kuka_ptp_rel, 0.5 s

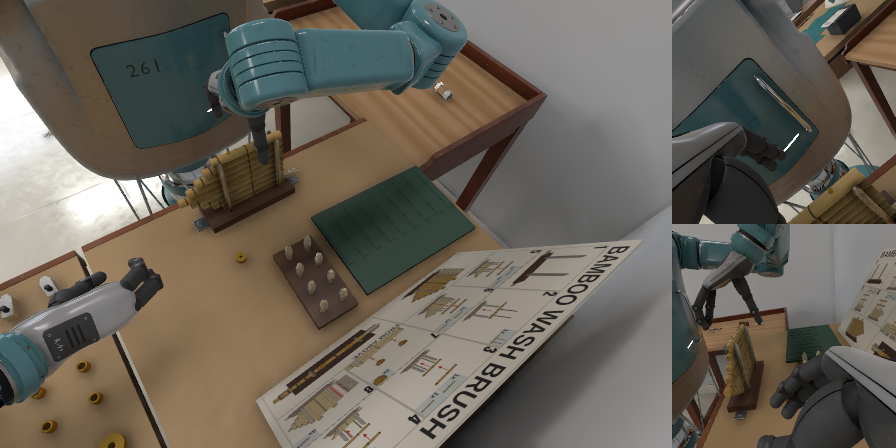R joints 97 59 -109 93 151 -71 -40, 375 -204 133, -71 27 -65, 35 94 0, 28, tips 15 26 124, 24 68 126, 6 68 125. L joints 84 15 -74 109 122 -101 -77, 273 36 174, -8 1 -100, 100 2 -8, 96, tips 15 12 123, 24 -105 125, 6 -103 126. Torso joints 263. Base. Camera 678 -138 586, -39 39 -84, 60 79 9

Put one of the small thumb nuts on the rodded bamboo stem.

R: PTP_REL {A1 3.78, A2 -1.18, A3 0.48, A4 -1.12, A5 -7.13, A6 7.09, A7 5.94}
L: PTP_REL {A1 -0.16, A2 3.06, A3 0.74, A4 0.83, A5 -1.82, A6 5.98, A7 7.41}
L: GRIP(79.5)
L: SET_thumb({thumb_x -0.2, thumb_y -13.1, thumb_z 1.1})
L: SET_index({index_x -0.1, index_y 12.8, index_z 0.7})
L: SET_middle({middle_x 0.6, middle_y 13.1, middle_z 0.1})
